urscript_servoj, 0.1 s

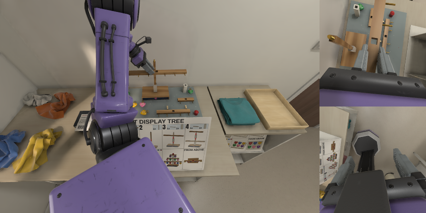R joints 170 35 35 119 -8 -91 72, 385 -177 391, 0 0 -100, 0 -100 0, 94. L joints 156 22 -64 100 75 -79 77, 370 587 288, 49 -29 -82, -50 -86 0, 25. Torso joints 800. Base. Head 57 52. Camera 91 64 709, 34 52 -78, 84 -54 0
servoj([2.9618, 0.6130, 0.6100, 2.0713, -0.1474, -1.5961, 1.2565]) # right
rq_move(0) # right
servoj([2.7190, 0.3844, -1.1101, 1.7402, 1.3159, -1.3832, 1.3522]) # left
rq_move(187) # left
set_torso([0.800])
set_base([0.000, 0.000, 0.0000])
set_head([1.0010, 0.8989])

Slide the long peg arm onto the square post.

servoj([2.9623, 0.6123, 0.6104, 2.0730, -0.1479, -1.5949, 1.2574]) # right
servoj([2.7064, 0.4734, -1.1431, 1.4855, 1.3155, -1.5536, 1.5292]) # left
rq_move(214) # left
set_base([0.000, 0.000, 0.0003])
